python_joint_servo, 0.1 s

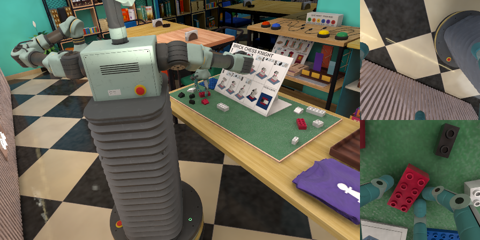R joints 48 61 -56 114 -147 115 172, 413 -336 32, -1 1 -100, 96 28 0, 32, tips 0 -48 147, 10 6 147, -10 6 147. L joints 91 64 -66 132 -125 138 -72, 343 294 252, 0 0 -100, 0 -100 0, 142, tips 0 82 147, 71 -41 147, -71 -41 147. Torso joints 317. Base. Camera -985 -262 702, 85 5 -52, 0 -100 -10
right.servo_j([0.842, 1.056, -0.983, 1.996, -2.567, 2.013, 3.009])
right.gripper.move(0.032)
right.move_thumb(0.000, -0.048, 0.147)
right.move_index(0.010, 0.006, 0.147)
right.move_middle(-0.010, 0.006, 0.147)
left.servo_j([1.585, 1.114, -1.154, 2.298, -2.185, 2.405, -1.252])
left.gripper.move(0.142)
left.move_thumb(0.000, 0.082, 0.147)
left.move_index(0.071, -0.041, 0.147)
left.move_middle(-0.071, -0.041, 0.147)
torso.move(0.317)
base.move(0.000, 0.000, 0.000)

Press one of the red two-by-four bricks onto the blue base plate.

right.gripper.move(0.023)
right.move_thumb(0.000, -0.043, 0.147)
right.move_index(0.006, 0.003, 0.147)
right.move_middle(-0.006, 0.003, 0.147)
